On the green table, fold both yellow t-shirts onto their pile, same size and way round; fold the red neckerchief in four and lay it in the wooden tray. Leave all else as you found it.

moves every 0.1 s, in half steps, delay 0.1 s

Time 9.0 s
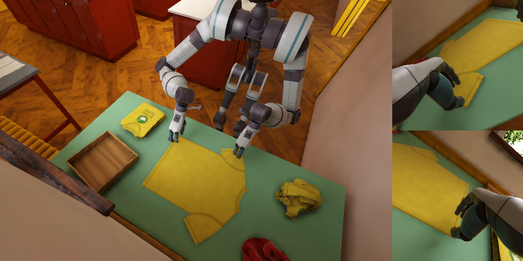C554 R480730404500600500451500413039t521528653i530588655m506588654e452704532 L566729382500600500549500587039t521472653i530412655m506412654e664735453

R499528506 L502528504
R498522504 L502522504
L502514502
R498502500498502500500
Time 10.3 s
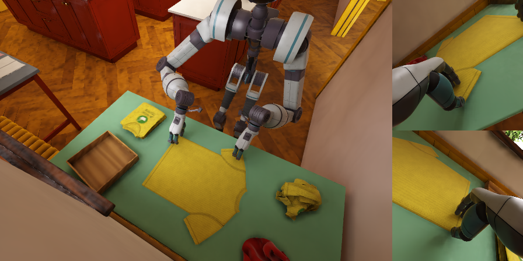C554 R479735405500600499450500413039t521528653i530588655m506588654e453705535 L566735383500600500550500587039t521472653i530412655m506412654e667735456

R500508500 L500506500
R500508500 L500506500
R500508500 L500506500
R500508500 L500506500
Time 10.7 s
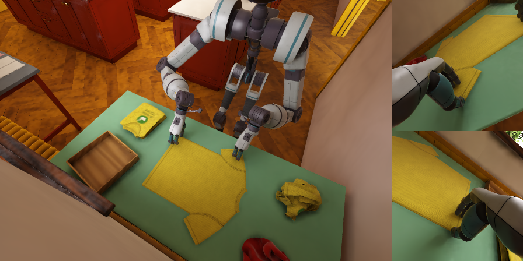C554 R479736405500600499450499413039t521528653i530588655m506588654e454705535 L566736383500600499550501587039t521472653i530412655m506412654e667735457

hold
R500508500 L500506500i500501500m500501500
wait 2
Rt500503500i500496500m500497500 Lt500497500i500504500m500503500
R498506498t500505500i500495500m500496500 L498506496t500496500i500506500m500505500
R498506496i500494500m500496500 L497506494t500496500
R495506492t500505500i500494500m500496500 L495506494t500496500i500506500m500505500
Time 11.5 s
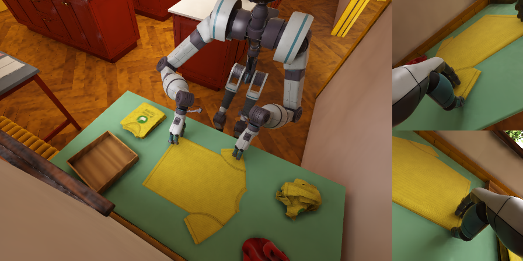C554 R479736405500600499450499413034t521531653i530585655m506585654e454705535 L566736383500600499550501587033t521469653i530415655m506416654e667735457

Rt500504500i500494500m500496500 L495506494t500496500i500506500m500505500
R495506494t500504500i500494500m500496501 L495506494t500496500i500506500m500505500
R497508494t500505500i500494500m500496501 L497506494t500496500i500506500m500505500
R497508494t500505500i500493500m500495500 L497506494t500496500i500507500m500505500
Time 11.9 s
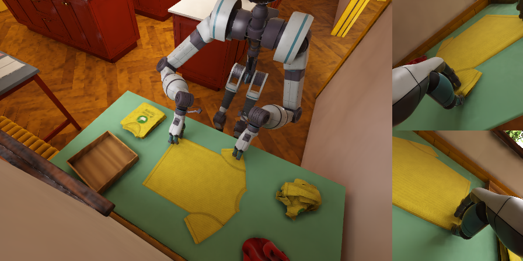C554 R479736404500600499450499413024t522535653i530579655m506580654e454706534 L566736382500600499550501587024t521466653i530421655m506421654e666735456

R497506494t500505500i500494500m500495500 L497506494t500496500i500507500m500505500
R497506494t500505500i500493500m500495500 L495506494t500495500i500507499m500505500
R498508496t500505500i500493499m500495500 L495506494t500495500i500508499m500505500
R498508496t500505500i500493499m500495500 Lt500495500i500507499m500505500
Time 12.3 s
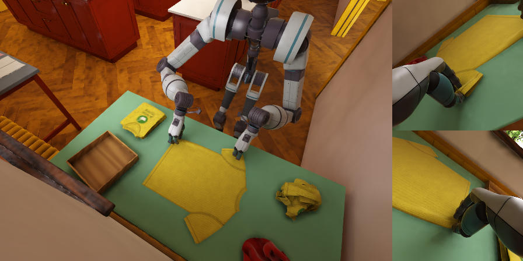C554 R478736403500600499450499413012t522541653i530572655m506574655e454706533 L565736381500600499550501587012t521461653i530429655m506427655e665735455

R498506496t500505500i500493499m500495500 L498504496t500495500m500505500
R497506494t499506500i500494500m500495500 L495504494t500495500i500505500m500505500
R497506494t499507499i500494500m500495500 L495506494t500495500i500505500m500505500
Rt500508499i500495499m500495500 L498506496t500494500i500505500m500505500
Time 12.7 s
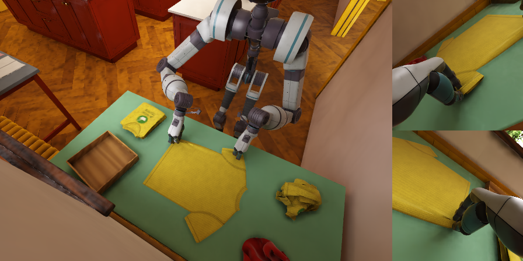C554 R478736402500600499450499413002t521544654i530565655m506568654e454706533 L564736380500600499550501587001t521456654i530435655m506434655e665735454

Rt500509499m500495500 Lt500498499i500504499m500505500
Rt500504499m500495500 Lt501491498i500506498m500502499
Rt501515495i500491497m500496498 Lt502479493i499514495m500506497
Rt503527490i499485494m500493496 Lt503468488i499520491m500508495
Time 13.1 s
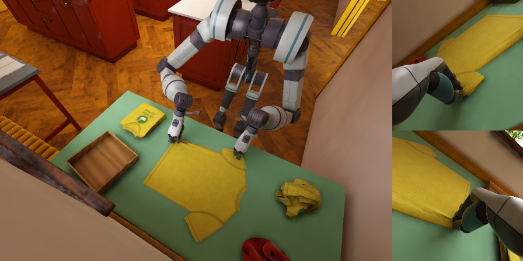C554 R477736402500600499450499413000t521544655i530562655m506563655e454706532 L564736380500600500550500587000t521457654i530438655m506438654e665735454

Rt504536485i498479490m501490494 Lt504466486i498521490
Ri498480491
Rm501491495
R498506498
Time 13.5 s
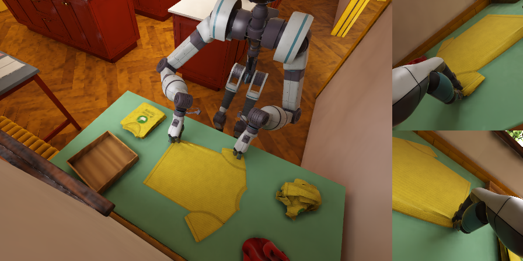C554 R478736402500600500450500413000t520547654i530559654m506562654e454706532 L564736380500600500550500587000t521454653i532438655m505441652e665735454

hold
hold
R498502498 L498496496
R498498498 L495484492
R498490496500498500500 L491470485
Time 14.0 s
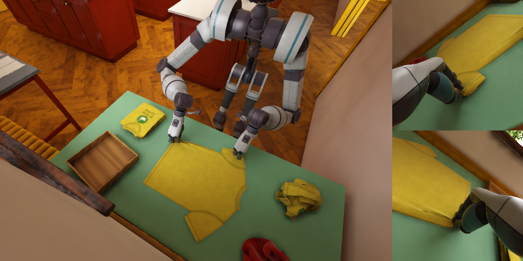C554 R477736402500600500450500413000t520547654i530559654m505562654e454706532 L564735379500600500550500587000t521453653i532438655m505441653e664735453

R495486494 L488458481
R495484494 L488454477
R497486494502500500500 L488458475502498498500
R497486494 L485460471
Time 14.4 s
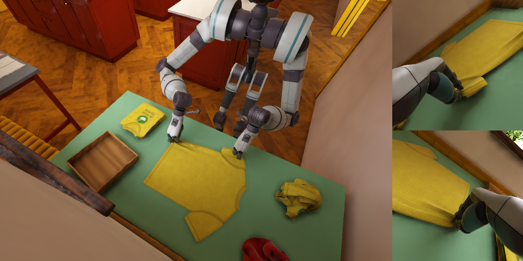C554 R477733401500600500451500413000t520547654i530559654m505562654e453705531 L562726375500600500549500587000t521453653i532438655m505441653e658734445

R497486494 L481460470
R495488492 L481462468
R495488492 L479466466
R493490491 L479470462
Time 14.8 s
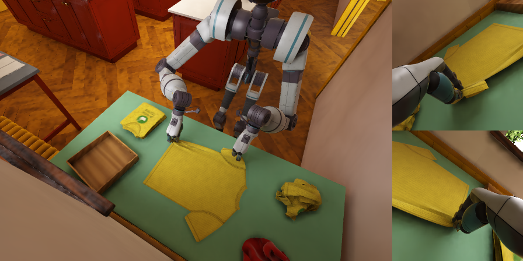C554 R476731399500600500451500413000t520548654i530559654m505562654e452704528 L558719368501600500549499587000t521453653i532438655m505441652e650732436

R493492491 L479474462
R493494489 L478480460
R493494489 L476482460
R493494489 L476486456498500502500
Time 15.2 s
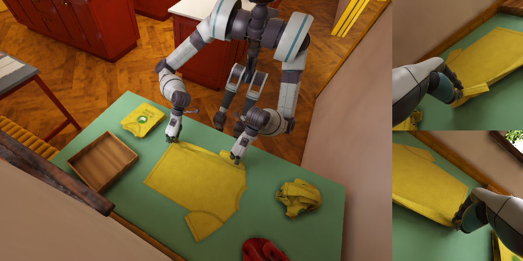C554 R475729397500600500451500413000t520548654i530559654m505562654e452704526 L553714360501600501549499587000t521453653i532438655m505441652e644729428

R493494489 L476490456
R495496488 L479494464
R495498490 L484498473500500500500
L493500487
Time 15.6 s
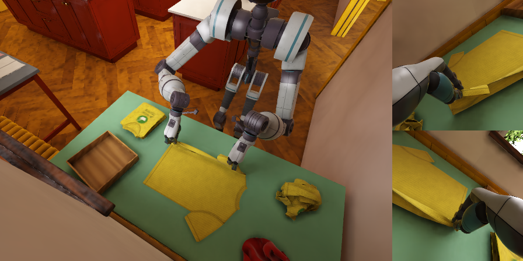C554 R474728395500600501451501413000t520548654i530559654m505562654e452703524 L549713353500600500549500587000t521453653i532438655m505441652e639727423

L497500494
hold
hold
hold
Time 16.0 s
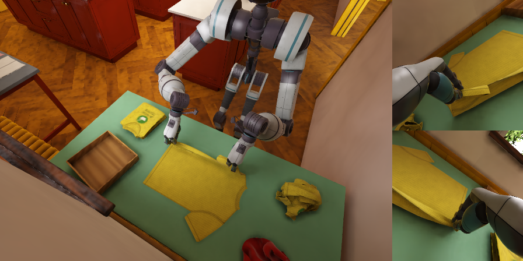C554 R473728395500600500451500413000t520548654i530559654m505562654e452703524 L549713352500600500549500587000t521453653i532438655m505441652e639727423

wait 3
R500500498 L495502492
R498500496 L491506485
R497502492 L486512473
R495502490 L481516466
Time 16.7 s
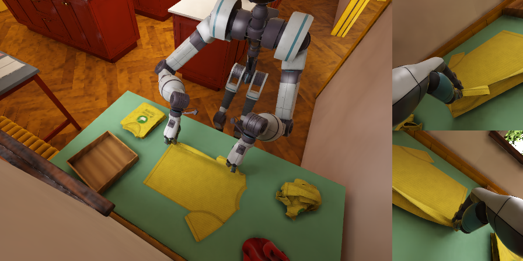C554 R473728395500600500451500413000t520548654i530559654m505562654e452703524 L548713350500600500549500587000t521453653i532438655m505441652e638726422

R495502490498500500500 L479518464
R495502492 L481520464
R495504492 L481522466
R495502490 L483524467
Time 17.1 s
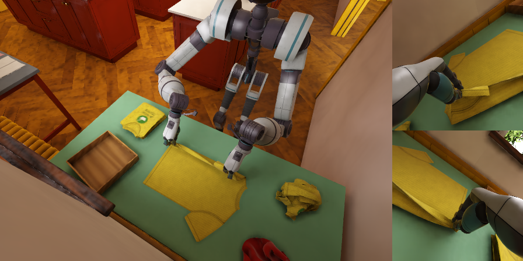C554 R472729393500600500451500413000t520548654i530559654m505562654e453704523 L544717343501600501549499587000t520453653i532438655m505441652e635725419

R495504490 L483528469
R495506492 L483530471
R495510492 L483532471498500502500
R495510492 L484532473
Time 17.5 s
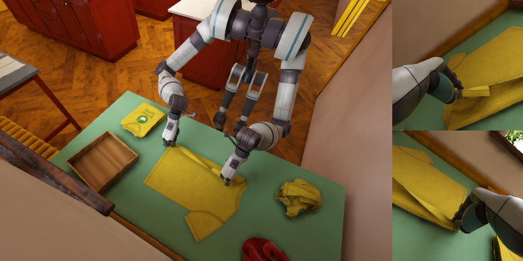C554 R471730391500600500451500413000t520548654i530559654m505562654e453704522 L540723337501600501549499587000t520453653i532438655m505441652e633725418

R495512492 L486536475
R495512492 L488536477
R495510494 L490530481
R498508496 L493522487
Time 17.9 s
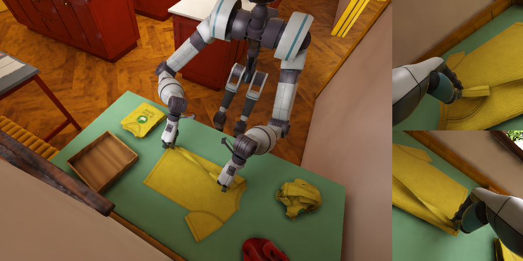C554 R470732389500600500451500413000t520548654i530559654m505562654e454704521 L537730332500600500549500587000t520453653i532438655m505441652e631725419

L495512492
L500506498
hold
hold
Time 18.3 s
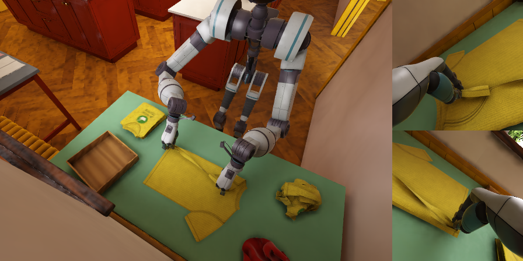C554 R470733389500600500451500413000t520548654i530559654m505562654e454705521 L537732331500600500549500587000t520453653i532438655m505441652e631725419

hold
R498502496t505528489i499486494m501494497 L500500498t504473490i496517493m501503498
R497502494t503509496i500503500m500507500 L497500494t502491496i498500498m501490501
R495500490t502488500i499522502m500521502 L495500490t502511500i500484501m500479502
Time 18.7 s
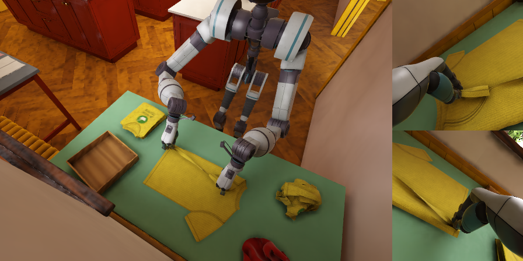C554 R470733388500600500451500413000t521550653i534557653m506564654e454705521 L537732330500600500549500587000t517453653i526436655m505437653e631725419

R493500489t501480501i497529502m500518501 L493502487t504519501i503479501m501475502
R493500489500502500500t501479501i499522501m500515500 L493502487t503522501i501479500m500481501
R493502489i499514499m500509499 L493502487t500512500i500486499
R493500489 L493500487i500494499
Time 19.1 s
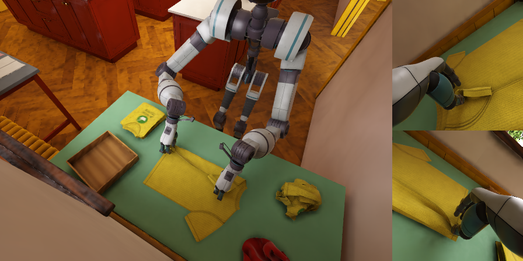C554 R469733386500600500450500413034t521530653i531585656m505584654e454705519 L535732328500600500549500587038t522472653i530414655m506413654e629724417

R491500487e495492488 L491498487t500499500i500498500
R493500487 L491498487
R491500487 L491500487
R493500487 L493502487
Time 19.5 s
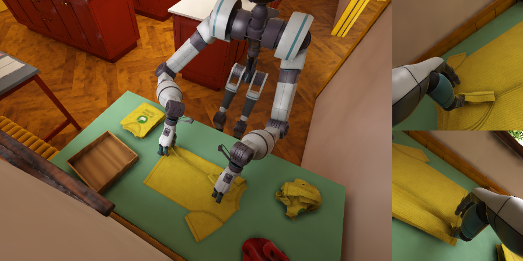C554 R467733384500600500450500413039t521528653i530587655m505588654e454704516 L533732325500600500549500587039t521472653i530412655m506412654e627722415

R493500487 L493500487
R493500485 L493498485
R493500485 L491498485
R493498485 L491498487
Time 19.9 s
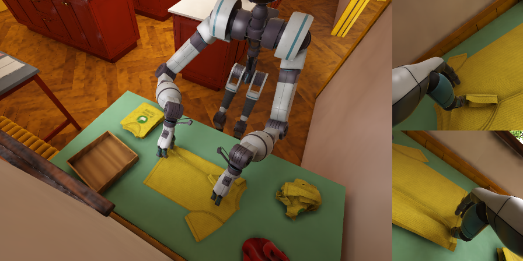C554 R465733381500600500450500413039t521528653i530587655m505588654e454703514 L532732322500600500549500587039t522472653i530412655m506412654e625721413

R493498487 L493500489
R493498489 L493500489
R493498489 L493498487
R493498489 L493498489
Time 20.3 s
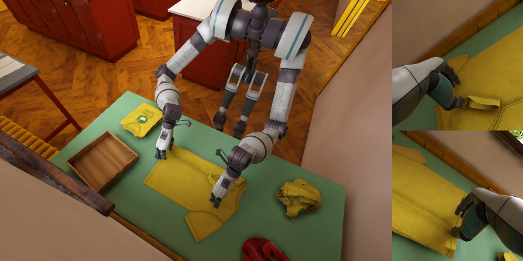C554 R464732378500600500450500413039t521528653i530587655m505588654e454703512 L530732320500600500549500587039t522471653i530412655m506412654e624720412

R493498489 L495498488
R493496489 L495496490
R493494489 L495494488
R493492489 L493492489
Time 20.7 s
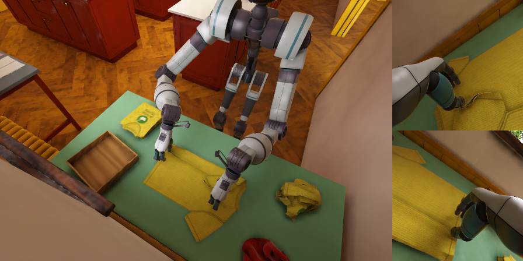C554 R463732376500600500450500413039t521528653i530587655m505588654e454703510 L529731317500600500549500587039t522471653i530412655m506412654e622719410

R493492489 L493492489
R495490488 L493490491
R495490490 L495490490
R495488490 L495490490
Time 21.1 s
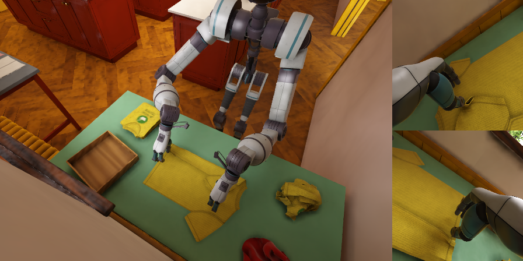C554 R462730374500600500450500413039t521528653i530587655m505588654e454702507 L528729315500600500549500587039t522471653i530412655m506412654e620717409

R493488491 L495490490
R495486490 L495488492
R495486490 L495486492
R495486490 L495486490
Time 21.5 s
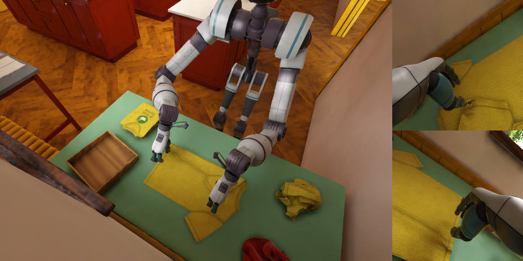C554 R461727372500600500450500413039t521528653i530587655m505588654e454701505 L527727314500600500549500587039t522471653i530412655m506412654e619716407

R493486491 L495486490
R495488492 L497490494
R497490494 L498490496
R498494498
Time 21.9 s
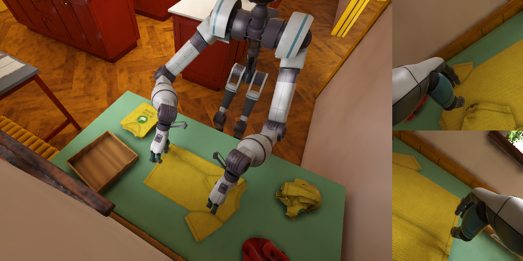C554 R460725370500600500450500413039t521528653i530587655m505588654e454700503 L526725312500600500549500587039t522471653i530412655m506412654e618714406

hold
hold
hold
R495500488 L493500489
R488500475 L484500475
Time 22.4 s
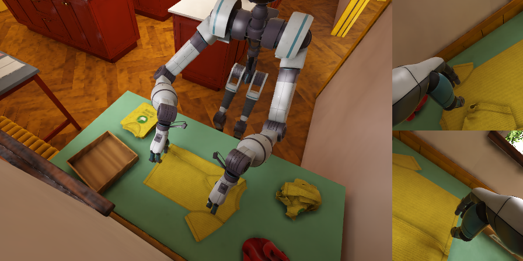C554 R459725370500600500450500413039t521528653i530587655m505588654e454699503 L526725312500600500549500587039t522471653i530412655m506412654e617714405

R478502460 L472500458
R474506450 L465506449
R469506446e502482456 L463506445e476456458
R472504450 L465506447500500500500e488450453
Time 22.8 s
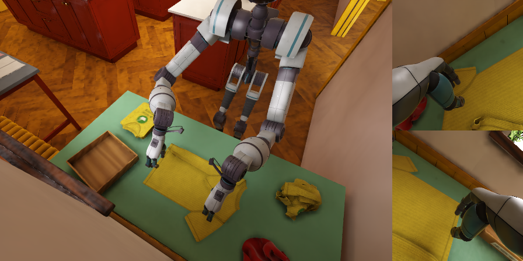C554 R454725360500600500450500413039t521528653i530588655m505588654e455697495 L519725303500600500549500587039t522471653i530412655m506412654e611707399

R474506454 L471504448e484454459
R476508456500498500500 L470506452e473460470
R474510456 L470510454e477460470
R476514458 L470512454e483454467
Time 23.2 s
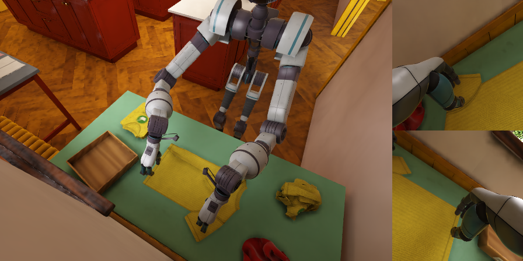C554 R449727351501600501451501413039t521528653i530588655m505588654e456694487 L513727293501600501549499587039t522471653i530412655m506412654e607698392

R479522462 L474522454e478458474
R483528465 L476530460e470468483
R486528475 L481532468
R488524483 L486526477
